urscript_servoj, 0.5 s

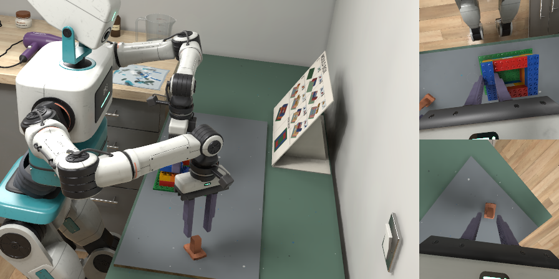R joints 110 59 -102 98 -79 94 -87, 465 -328 82, 0 0 -100, -82 -57 0, 45. L joints 104 5 -90 94 -76 90 -90, 374 -52 86, 0 0 -100, -1 100 0, 30. Torso joints 288. Base. Camera 517 -1508 1024, -3 87 -50, 99 9 9
servoj([1.9156, 1.0292, -1.7792, 1.7047, -1.3825, 1.6370, -1.5098]) # right
rq_move(166) # right
servoj([1.8202, 0.0861, -1.5709, 1.6438, -1.3219, 1.5741, -1.5784]) # left
rq_move(195) # left
set_torso([0.288])
set_base([0.000, 0.000, 0.0000])

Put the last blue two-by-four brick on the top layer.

servoj([1.9146, 1.0275, -1.7795, 1.7019, -1.3824, 1.6366, -1.5111]) # right
servoj([1.7939, 0.0930, -1.5934, 1.6553, -1.3493, 1.5506, -1.5785]) # left
rq_move(214) # left
set_base([0.000, 0.000, 0.0001])
